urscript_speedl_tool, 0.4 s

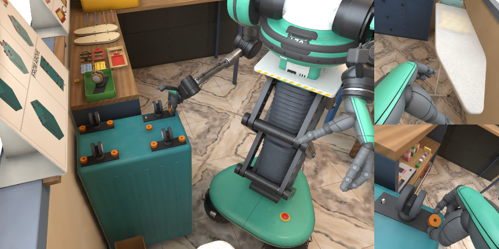R -86 834 999, -25 97 -5, -24 -1 97, 17, tips 12 23 124, 15 65 125, 7 44 68, -10 40 61, -21 39 55. L 261 458 382, -67 70 -23, -51 -21 84, 96, tips 15 12 123, 21 -106 124, 4 -106 125, -13 -107 122, -28 -104 102. Base. Camera 1568, -1 68 73, 100 2 0

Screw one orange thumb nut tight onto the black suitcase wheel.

speedl(in_tool([0.001, -0.001, 0.001, 0.55, 0.02, -2.06]), a=5) # right
rq_move(210) # right
set_thumb([0.007, 0.010, 0.000]) # right
set_index([0.000, 0.000, 0.000]) # right
set_middle([-0.003, -0.002, 0.012]) # right
set_ring([0.000, 0.000, 0.015]) # right
set_little([-0.003, 0.000, 0.010]) # right
speedl(in_tool([0.000, 0.000, 0.000, 0.00, 0.00, 0.00]), a=5) # left
rq_move(0) # left
set_thumb([0.000, 0.000, 0.000]) # left
set_index([0.000, 0.000, 0.000]) # left
set_middle([0.000, 0.000, 0.000]) # left
set_ring([0.000, 0.000, 0.000]) # left
set_little([0.000, 0.000, 0.000]) # left
set_base([0.000, 0.000, 0.000])
